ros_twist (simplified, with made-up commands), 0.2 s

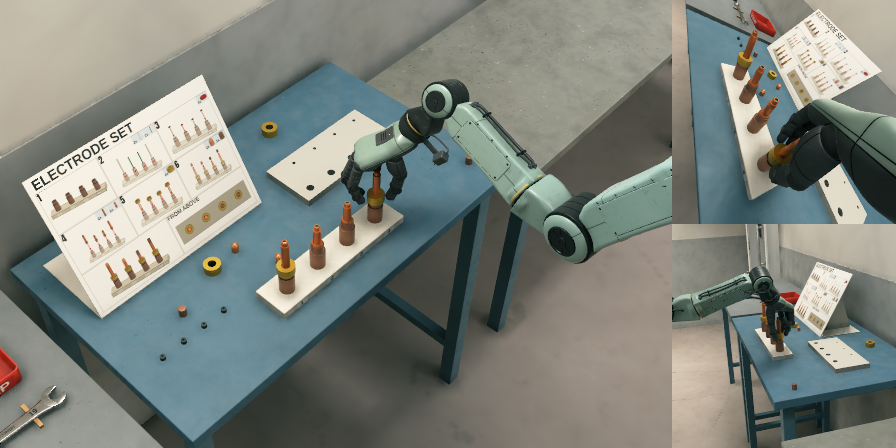R 703 -10 91, 0 -1 -100, 77 63 0, 41, tips 19 26 149, 30 86 150, 9 86 150, -13 49 79. Base. Camera -47 1037 1402, 43 -52 -74, -77 -63 0

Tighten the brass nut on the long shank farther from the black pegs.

twist: {linear: {x: 0.002, y: 0.002, z: 0.001}, angular: {x: -0.01, y: 0.00, z: 1.48}}
gripper: {position: 0.041}
thumb: {thumb_x: 0.000, thumb_y: 0.000, thumb_z: 0.000}
index: {index_x: 0.000, index_y: 0.000, index_z: 0.000}
middle: {middle_x: 0.000, middle_y: 0.000, middle_z: 0.000}
ring: {ring_x: 0.000, ring_y: 0.000, ring_z: 0.000}
cmd_vel: {linear: {x: 0.000, y: 0.000}, angular: {z: 0.00}}
